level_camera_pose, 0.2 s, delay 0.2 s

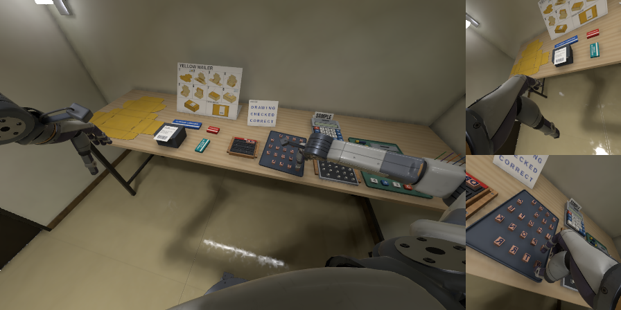R 290 528 454, 0 100 0, 36 0 93, 20, tips 15 22 124, 15 71 125, 6 43 74, -10 41 66, -21 39 60. L -374 317 303, 0 100 0, 26 0 -96, 96, tips 15 12 123, 21 -106 124, 4 -106 125, -13 -107 122, -28 -104 102. Base. Camera 574, 0 73 69, 100 0 0
R572632364500600500536500593020t500500500i500500500m500500500r500500500l500500500 L407579326500600500526500404096t500500500i500500500m500500500r500500500l500500500 B500500500

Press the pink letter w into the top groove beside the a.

R574634362500600500536500593019i500499500 L406579326500600500526500404096
